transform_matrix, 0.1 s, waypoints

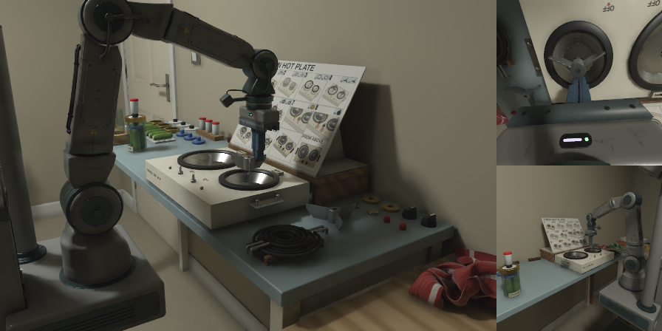R 460 -39 126, -1 0 -100, -3 100 0, 1. Base. Camera -83 -899 412, 49 82 -29, 86 -51 0
matrix: -0.999 -0.030 -0.012 0.460 -0.030 1.000 -0.003 -0.039 0.012 -0.003 -1.000 0.126; gripper: 0.001
base: 0.000 0.000 0.000

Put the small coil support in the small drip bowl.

matrix: -0.999 -0.040 -0.013 0.460 -0.040 0.999 -0.003 -0.039 0.013 -0.002 -1.000 0.122; gripper: 0.000
